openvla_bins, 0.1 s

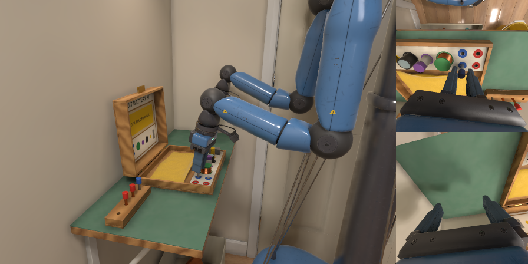R 56 -59 1192, -34 86 37, -24 30 -92, 94. L 2 112 829, -18 91 38, -40 29 -87, 23. Base. Camera 430, 1 -95 -31

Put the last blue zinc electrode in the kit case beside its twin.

128 128 128 128 128 128 254 120 122 122 129 125 130 88 128 128 128
